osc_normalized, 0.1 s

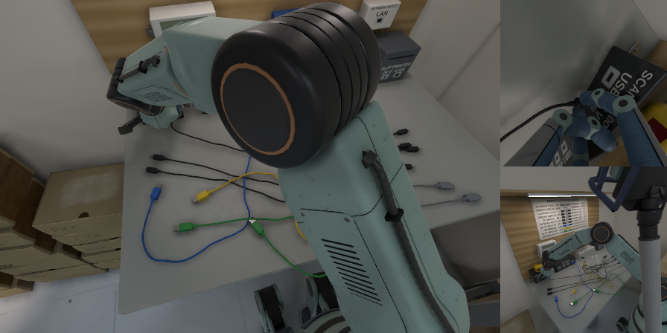R 591 285 884, 54 -6 -84, 84 -9 54, 18, tips 0 28 101, 10 -3 142, -12 -1 144. Base. Head -15 56. Camera 55 192 1371, 54 -14 -83, -26 -97 0

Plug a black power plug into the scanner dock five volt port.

[0.005, 0.000, 0.000, 0.012, 0.000, 0.000, 0.80, 0.000, 0.000, 0.000, 0.000, 0.000, 0.000, 0.000, 0.000, 0.000, 0.000, 0.000, 0.000, 0.000, 0.000]
